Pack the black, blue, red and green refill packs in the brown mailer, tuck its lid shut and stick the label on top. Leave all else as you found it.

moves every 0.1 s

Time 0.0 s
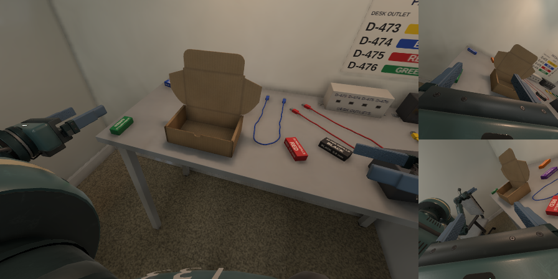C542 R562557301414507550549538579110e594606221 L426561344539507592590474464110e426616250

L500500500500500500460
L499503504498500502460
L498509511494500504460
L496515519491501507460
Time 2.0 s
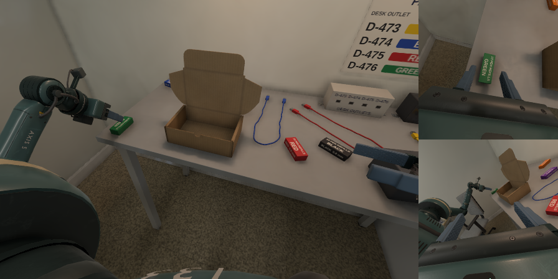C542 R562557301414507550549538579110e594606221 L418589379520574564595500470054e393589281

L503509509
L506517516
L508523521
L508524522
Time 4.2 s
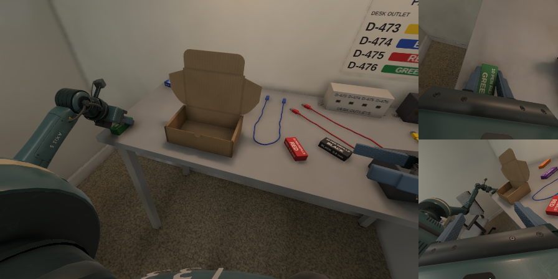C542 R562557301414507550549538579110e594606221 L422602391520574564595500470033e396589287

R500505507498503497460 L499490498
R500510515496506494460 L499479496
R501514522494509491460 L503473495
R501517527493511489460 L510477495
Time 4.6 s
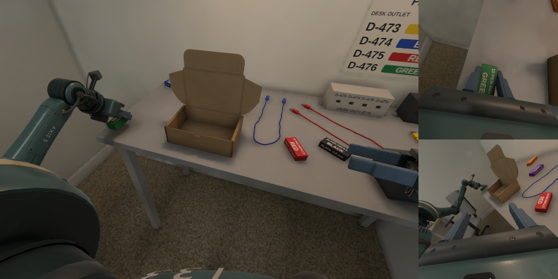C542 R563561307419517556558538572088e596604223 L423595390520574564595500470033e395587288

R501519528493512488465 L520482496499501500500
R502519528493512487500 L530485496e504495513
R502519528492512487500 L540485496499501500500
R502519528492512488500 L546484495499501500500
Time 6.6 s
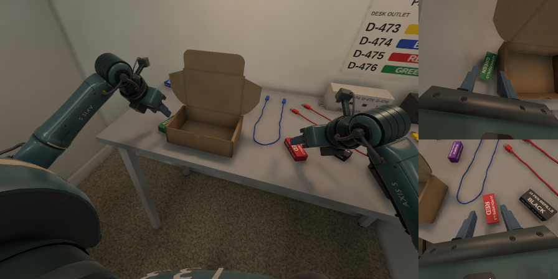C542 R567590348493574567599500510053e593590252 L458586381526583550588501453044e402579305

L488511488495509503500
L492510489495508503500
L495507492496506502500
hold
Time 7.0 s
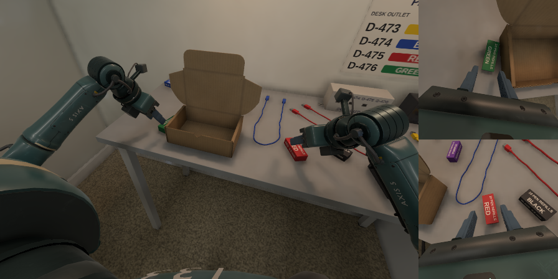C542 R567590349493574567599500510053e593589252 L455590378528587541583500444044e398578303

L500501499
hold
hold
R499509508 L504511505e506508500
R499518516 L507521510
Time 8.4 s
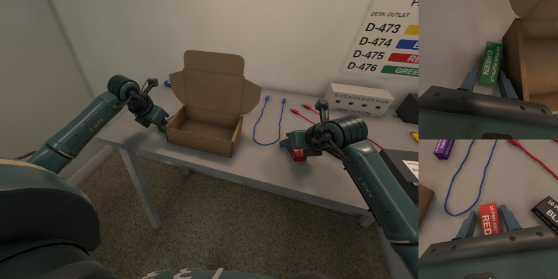C542 R566602360493574567600500509053e587590256 L459603383528587541582500443044e403583304

hold
hold
hold
hold
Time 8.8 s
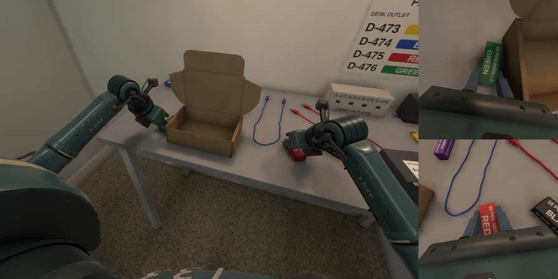C542 R566602360494574567600500509033e587590256 L459603383528587541582500443033e403583304

L500500500500500500497
L500500500500500500497
R500500500500500500496
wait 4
R501487497 L497491497
R500475496 L494481495
R494473497 L494473494500499500500
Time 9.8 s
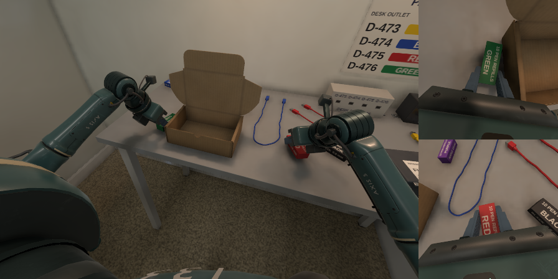C542 R566597359494574567600500509032e588588257 L458599382528587541582500443033e402582304

R486479500 L496471495500497500500
R475483506 L499469496500496500500e502491509
R464486510e487486519 L502469497500496500500e505492512
R455486513e487478523 L507475497500495500500e507494513
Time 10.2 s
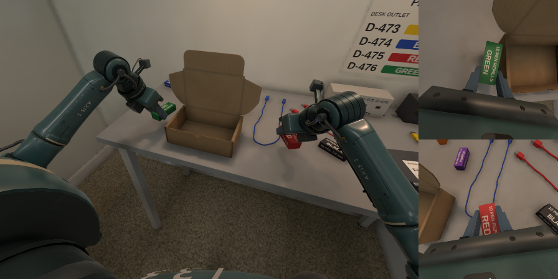C542 R556589361493574567600500509032e585583263 L457585380526586543585500447033e402577307

R450485514e483474525 L511482496500495500500
R448484515500499500500e479470525 L517489495500495500500
R447485515e476467525 L523494493500495500500
R447485515e475463523 L531498491500494500500
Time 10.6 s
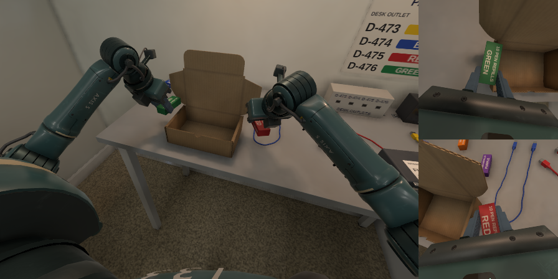C542 R534583368494575566600500510032e576571274 L464580378523587545589500455033e407577312

R447485514e472460521 L537501490500493500500e523503515
R448485514e468457518 L539502489500493500500e519495516
R452486513e464459514 L535502489500494500500e516491515
R461488511e466468509 L527501491500495499500e515494512
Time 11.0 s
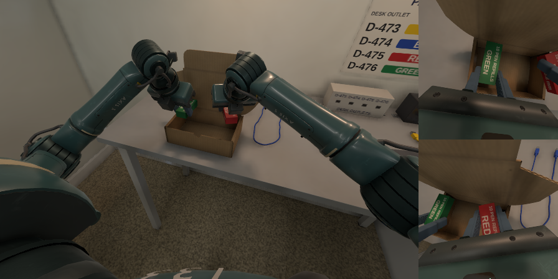C542 R515577373494575566600500509032e562553282 L478581374518587547593501463033e415576318

R472491508e472481504 L520501494500496499500e512496508
R484496504 L512501497e507496505
hold
hold
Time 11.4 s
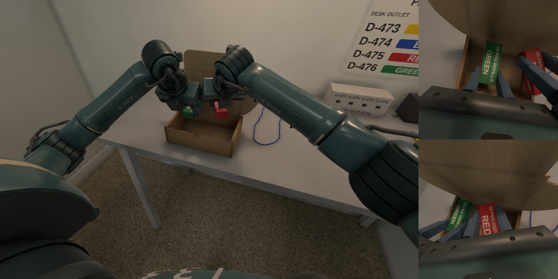C542 R507574377490574567599503511032e558549283 L483580373519586547595496469033e417574320

R488499498499502497500
R491499497
R501498491
R512497484
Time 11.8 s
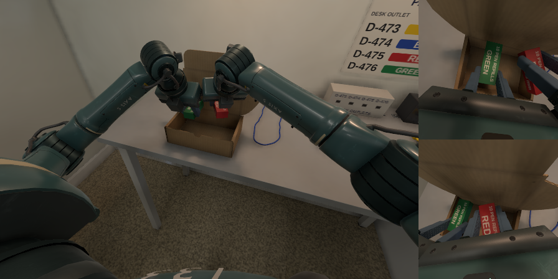C542 R509574376491574567599502511032e560549282 L484580372521586547594495467033e416575319

R522496476500502498500 L503502499
R530496469500503499500 L501503501
R530498463500505499500 L500510504500500503500
R522498457499506499500 L501519506
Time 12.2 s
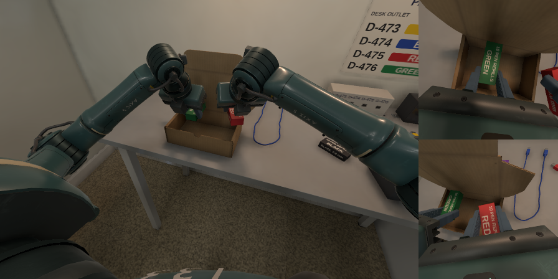C542 R519572363496574567600500506032e575552279 L485583373517586547594499467033e418575320

R515499452499508499500 L501527505
R513499447499510500500 L501531502
R512499445500511500500 L500530500
R512499445500511499500e518496492 L499526500
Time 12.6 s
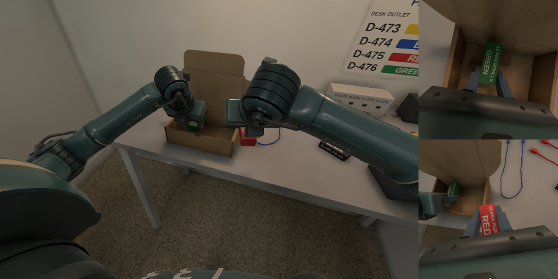C542 R524572341505574567600499493032e586554275 L486595374517587547594500467033e416579317

R512499446499511499500e519481493 L499520500
R512499446499510499500e516468494 L500514500
R512499446499510499500e513462494 L500507500e499503498
R511500449499510500500e508462495 Le501503500
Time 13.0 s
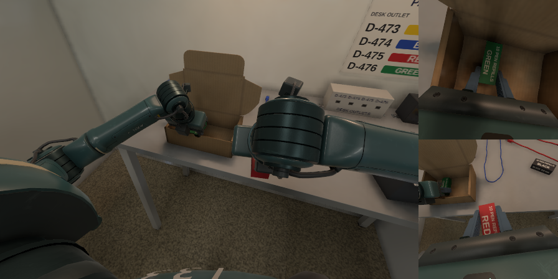C542 R528572318517574566597498478032e592542272 L486602375516586547594500467033e415581315

R509500458499508500500e504466495
R507500470499506499500e501475497
R504500483e501486498
Re501495499
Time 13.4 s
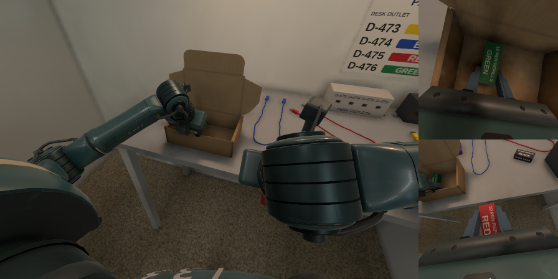C542 R531572305523574563595497469032e593531271 L486601374516586547594500467033e415581315

hold
R500499500
L500500500500500500521
hold
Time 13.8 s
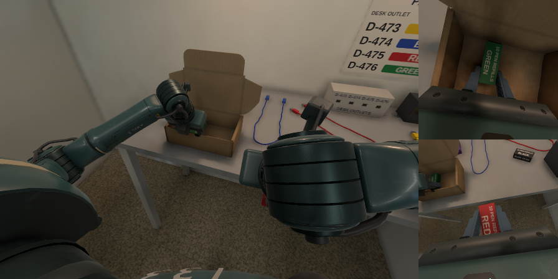C542 R531571305523574563595497469032e593531271 L486601374517586547594500467038e415581315

hold
hold
hold
hold
L499487499
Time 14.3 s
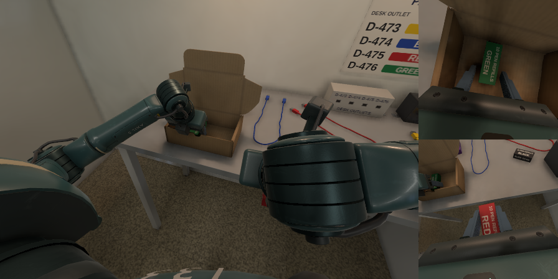C542 R531571305523574563595497469032e593531271 L486601374516586547594500467054e415581315

L499473497
L497464495
L495462493
L490465491
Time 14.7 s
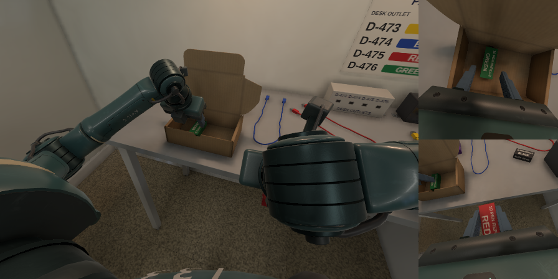C542 R531571305523574563595497469032e593531271 L485587372517586547594500467054e416576318

L484472489
L475478486
L470482483e466476487
L472486485e465474485
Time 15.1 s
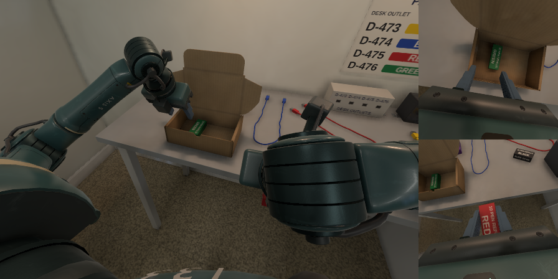C542 R531571305523574563595497469032e593531270 L475577366517586548594500467054e407569316

L478490488
L489496494
hold
hold
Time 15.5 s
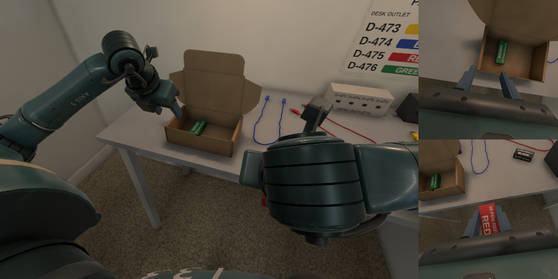C542 R531572305523574563595497469032e593531270 L469574363517586548594500467054e400564312

L500500500
hold
B503502502
B511507506
B522514512
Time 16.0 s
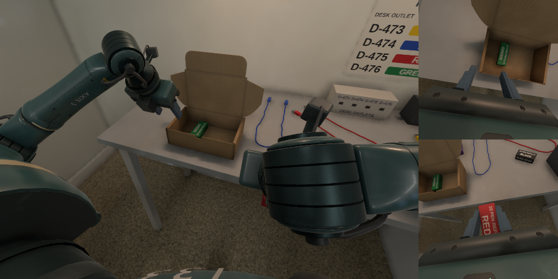C542 R531571305523574563595497469032e593531269 L469574363517586548594500467054e400565312

B533522518
B542528523
B547532526
B550534527
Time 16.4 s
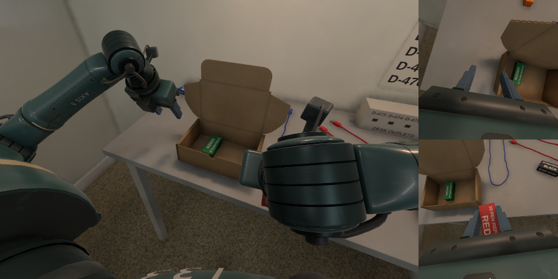C542 R531572305523574563595497469032e594531266 L469574363517586548594500467054e401564310

R500500500 B550534527
B547531526
B541527523
L500499499 B533522518
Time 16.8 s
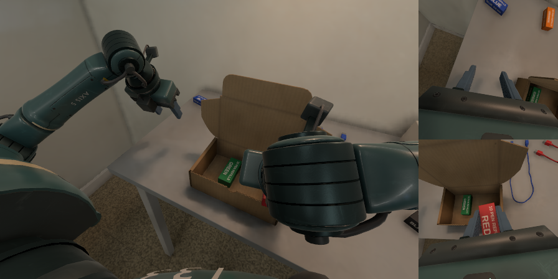C542 R531572305523574563595497469032e594531267 L469574363517586547594500467054e401564310

B523515513
B511507506
hold
hold
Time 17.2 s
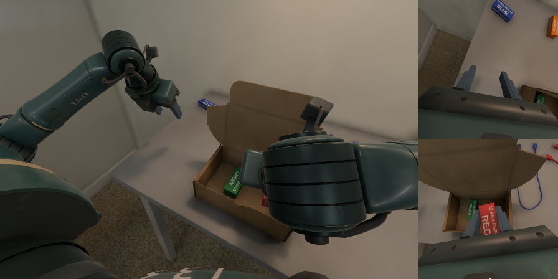C542 R531572305523574563595497469032e593531271 L469574363517586547594500467054e400564312

hold
hold
hold
R502506508499503501500e498497500 L507503512501497500528
R504513516499507502500e497491500 L514508525503493500500
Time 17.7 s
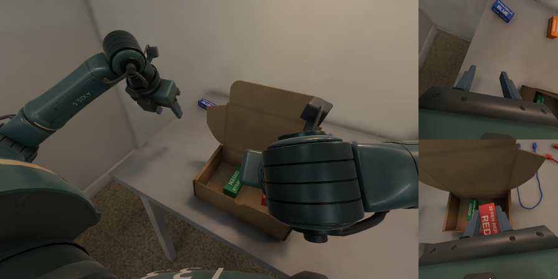C542 R531572305523574563595497469032e593530271 L469574363517586548594500467054e402565313

R507518522498510502500e493487501 L520512536504489500500
R507519524498511502500e493493503 L523513542506487499500
R506516521498509503500 L525513545506486499500
R504512515498507502500 L526514547506486500500
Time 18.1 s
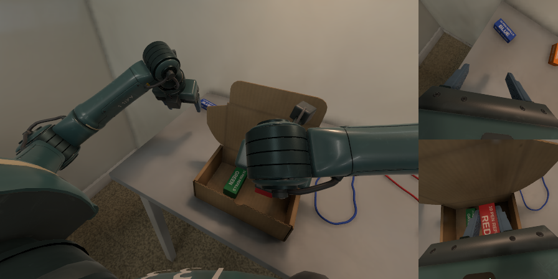C542 R534580316530577556589499454032e591528272 L479580382507583556599501486082e417572321

R502506507 L526514546506486500500e540502517
R501502502500501500500 L526514546507486499500e539496516
L525513545507487499500e538491515
L524513542506488500500e537485514
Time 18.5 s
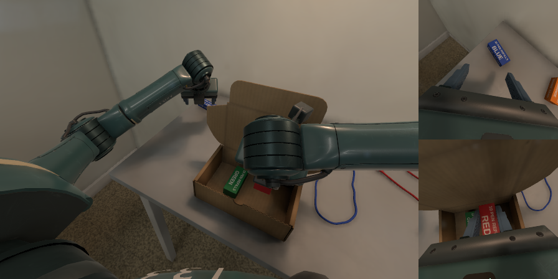C542 R535581318531578555587500451032e590529272 L490586402495578563600501507082e434570328

L518510534505490500500e530483511
L513507525504492499500e524486508
L507504513e512492504
hold
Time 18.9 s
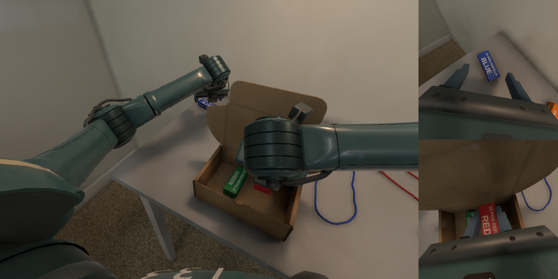C542 R535582317531578555587500451032e590529272 L496590413488574566598500518082e445565332

hold
L499500500500500500500
R500501501 L499501501
R502508505 L496503505e498497501
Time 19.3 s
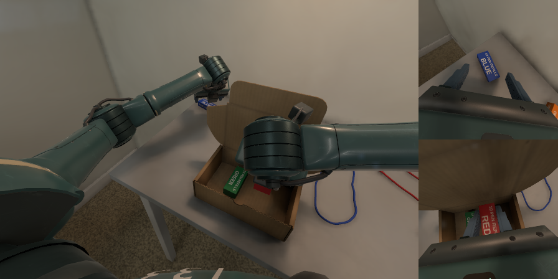C542 R535582318531578555587500451032e590529272 L496590413488574566598500518082e444565332

R503517508500501500500 L493507509500501500500e494494501
R503525506 L493512512e497496501
R501529503 L496516514500501500500
R500530501 L498518516
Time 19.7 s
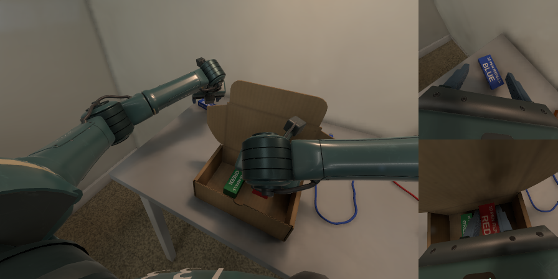C542 R536591320532578554587500450032e590535273 L493594418488574566599500517082e444563332

R500528500 L498519516
R500522500 L498516514
R500515500 L499512510
R500507500 L499506506
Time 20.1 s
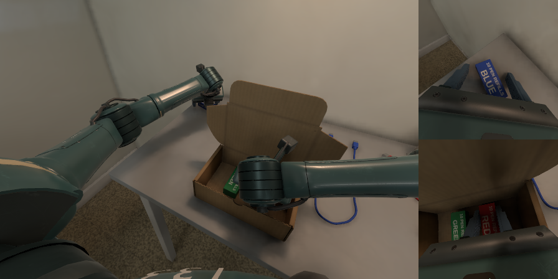C542 R536601320532578554587500450032e589540274 L492601424488574566599500517082e448564332

hold
hold
hold
R500500500500500500521 L500500500500500500460
L500500500500500500460
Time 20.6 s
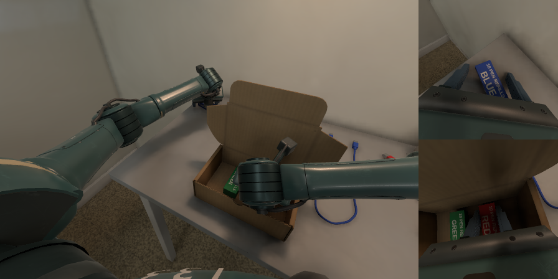C542 R536601320532578555587500450032e589540274 L492601424489574566599500517082e449564332

L500500500500500500460
L500500500500500500460
hold
hold
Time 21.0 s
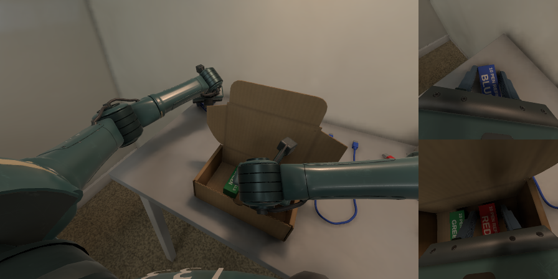C542 R536601320532577555587500450053e589541274 L492601424489574566599500517044e449564332

hold
hold
hold
hold
R499490498 L501489498500500500496
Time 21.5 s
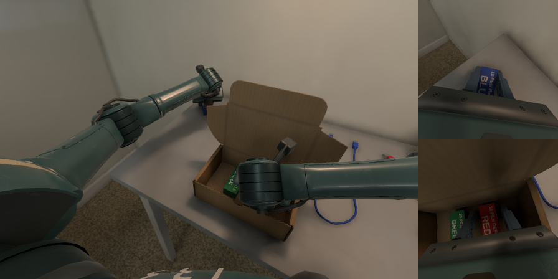C542 R536601320532577555587500450053e589540274 L492601424489574566599500517033e449564332

R499479497 L501479496
R498468496e501480498 L501474495
R497462495e502477497 L500479496
R498459496e502477496 L500488498
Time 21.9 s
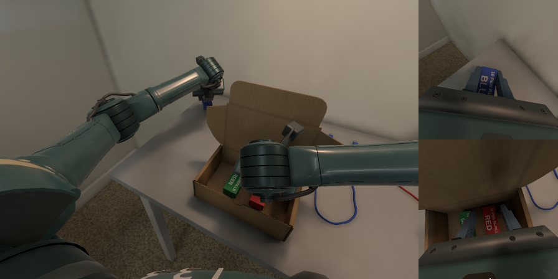C542 R535589319532577555587500450053e589533273 L492593422489574566599500517033e447561333

R499462497e500479496
R499470499
R500479500
R500489500
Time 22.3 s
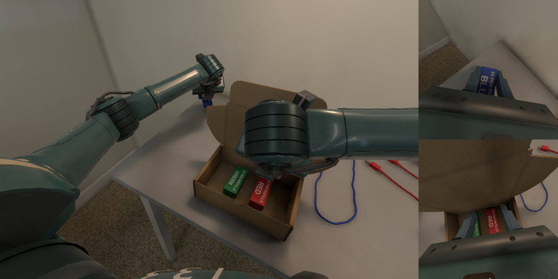C542 R535576318532578555587500450053e590526272 L492591422489574566599500517033e447561333

L500500500
hold
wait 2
B499499501
B491497505
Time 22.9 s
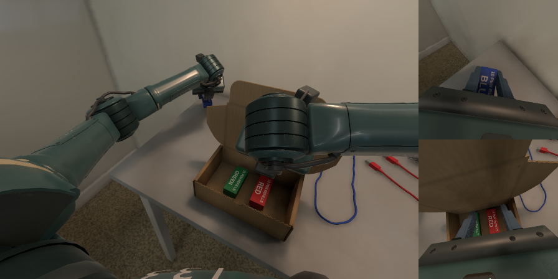C542 R535575318532578555587500450053e590526271 L492592422489574566599500517033e447561333

B478492514
B463486523
B454481529
B450480532
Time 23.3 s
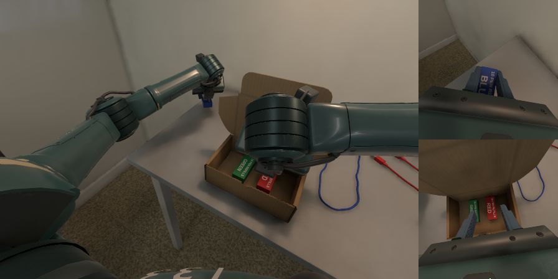C542 R535575318532578555587500450053e590526271 L492592422489574566599500517033e447561333

B453481530
B461484525
B474489517
hold
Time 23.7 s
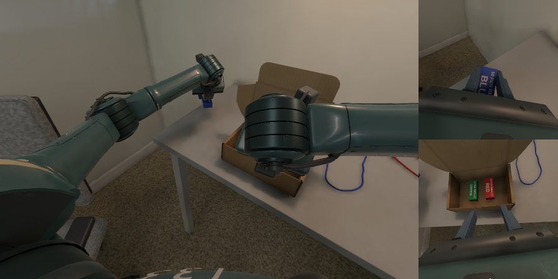C542 R535575318532577555587500450053e590526272 L492591422489574566599500517033e447561333

hold
hold
hold
hold
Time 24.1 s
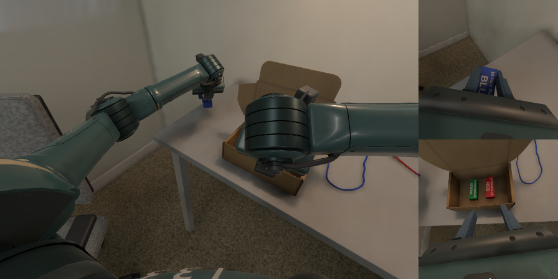C542 R535575318532577555587500450053e590526271 L492591422489574566599500517033e447561333

hold
hold
R512502496500499500528 L503495487500504500500
R526504492501498500500 L506491472501508500500
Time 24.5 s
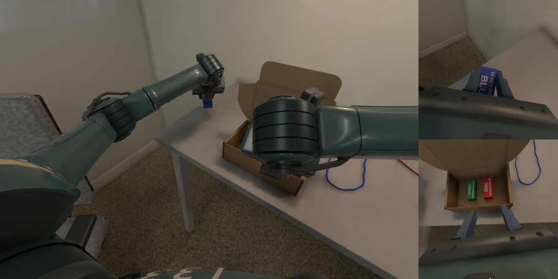C542 R538575316531577555587500451059e592526270 L493590418491574567599500513033e445561333

R538506489502498499500 L509487460502512499500
R544507487502497499500 L511485453501515499500
R548508485501497499500 L513483449501516499500
R549508485501497499500 L516484449501516499500
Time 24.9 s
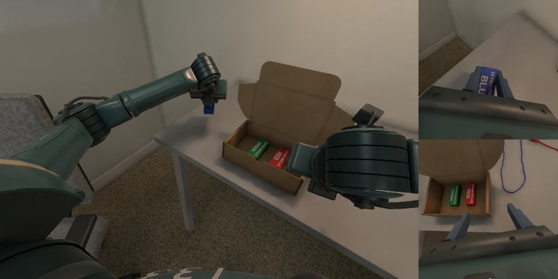C542 R557578311530576558589500455081e609529257 L499584399507572569600499491033e431563330

R550508485501497499500e539506449 L520486449501517499500
R549508485502497499500e536506444 L525489451501517500500
R549507485502497499500 L532491454502516500500
R550508485501497499500 L537493456502516499500
